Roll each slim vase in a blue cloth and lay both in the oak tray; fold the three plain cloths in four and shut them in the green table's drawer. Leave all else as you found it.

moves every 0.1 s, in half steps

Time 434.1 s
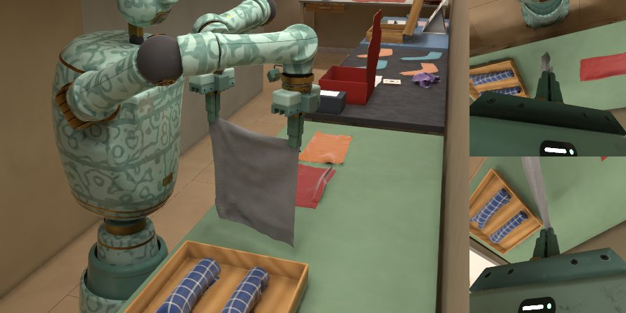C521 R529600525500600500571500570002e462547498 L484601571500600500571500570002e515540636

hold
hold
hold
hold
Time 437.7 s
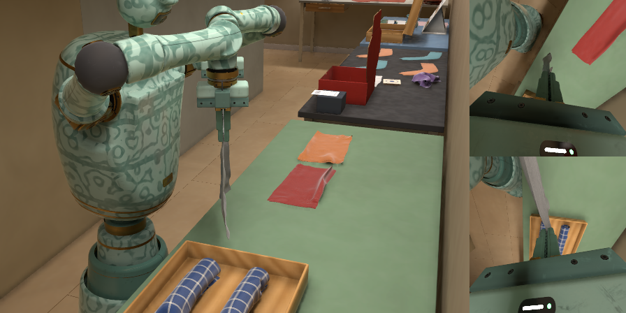C521 R489599532501600500600499498002e438547481 L490599598500600500600500497002e524551660

R449500514499526501500 L506502508501526501500
R448502516499526501500 L509502508500526500500e509522506
R448502516501526501500 L509502506500526500500e510524504
R451502516501526501500 L508502503500524500500
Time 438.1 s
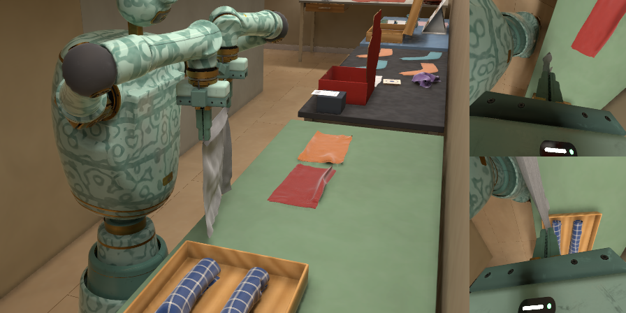C521 R478599535500600500598500478002e434547478 L492600600500600500598500478002e526556662

R455504514501524501500 L507502501501522499500
R462502513500520500500 L507502501500520500500
R470500510500514500500 L506502503500516500500
R483500506
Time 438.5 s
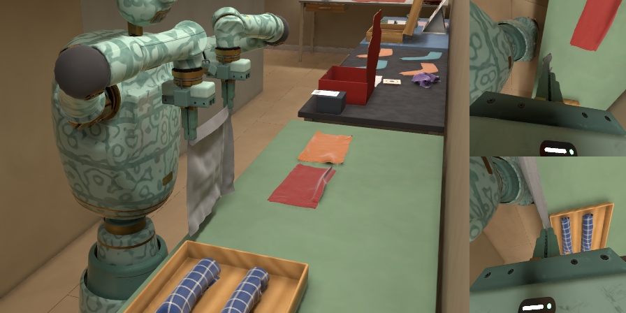C521 R470600537500600500594500466002e431548477 L493601600500600500594500466002e527559662

R493500501501502501500
hold
hold
hold
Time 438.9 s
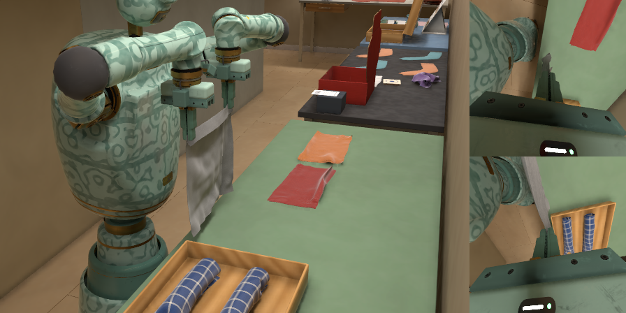C521 R470600537500600500594500466002e430548477 L493601600500600500594500466002e527559662

hold
hold
hold
hold
